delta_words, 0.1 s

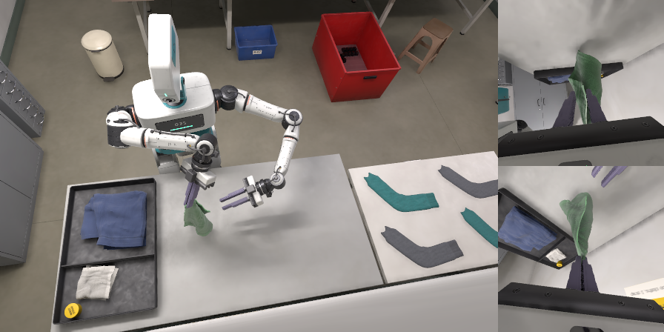R -155 1059 374, -28 82 -50, 74 -14 -65, 3. L -28 1250 443, -89 34 -31, 32 0 -95, 27. Base. Camera 1429, 6 89 45, 100 -7 0

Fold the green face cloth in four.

R right 0 tipaway 0 close 2 L left 25 up 6 near 2 tipaway 1 ccw 1 tipright 1 close 3
